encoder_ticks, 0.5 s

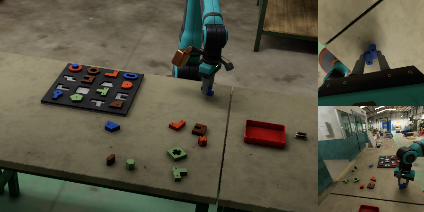R joints -8 -6 116 0 70 124, 567 68 44, 0 0 -100, 90 -44 0, 35. Camera 2238 -70 1040, -84 -2 -55, -7 100 6
1962,1975,3373,2048,2844,3456,35

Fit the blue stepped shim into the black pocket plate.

2128,1958,3355,2047,2880,3237,25
